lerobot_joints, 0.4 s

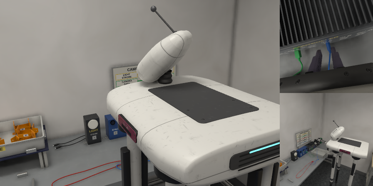R joints 70 86 -82 58 87 -66 -11, 845 -446 89, 47 -4 -88, -5 -100 1, 25. Torso joints 604. Base. Camera -586 420 838, 87 -37 -32, -40 -92 -3
{"j1.pos": 69.7, "j2.pos": 86.1, "j3.pos": -82.5, "j4.pos": 57.6, "j5.pos": 86.9, "j6.pos": -66.5, "j7.pos": -10.6, "grip.pos": 23, "t1.pos": 603.8, "forward.pos": 0.0, "left.pos": 0.0, "turn_left.pos": 0.0}

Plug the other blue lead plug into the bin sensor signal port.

{"j1.pos": 80.8, "j2.pos": 90.4, "j3.pos": -87.3, "j4.pos": 86.2, "j5.pos": 76.4, "j6.pos": -67.9, "j7.pos": 26.7, "grip.pos": 23, "t1.pos": 603.7, "forward.pos": 0.0, "left.pos": 0.0, "turn_left.pos": 0.0}
